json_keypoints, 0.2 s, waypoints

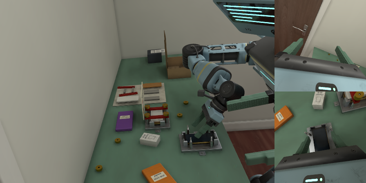R 432 -13 887, 64 0 -77, 0 -100 0, 70. L 430 491 1229, 98 -5 -18, 0 -96 27, 110. Base. Camera 571 881 1506, 8 -90 -43, -99 -4 -11
{"right": {"points": [355.0, -13.7, 979.5, 431.8, 31.9, 887.4, 431.9, -58.6, 887.2]}, "left": {"points": [312.4, 497.7, 1251.1, 430.0, 428.7, 1246.9, 430.5, 553.9, 1212.0]}, "base": [0.0, 0.0, 0.000]}

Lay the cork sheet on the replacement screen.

{"right": {"points": [373.5, -59.6, 1003.3, 447.3, -13.4, 908.7, 447.3, -105.8, 908.7]}, "left": {"points": [312.4, 497.2, 1251.3, 430.0, 428.2, 1247.0, 430.5, 553.4, 1212.2]}, "base": [0.0, -0.2, 0.000]}
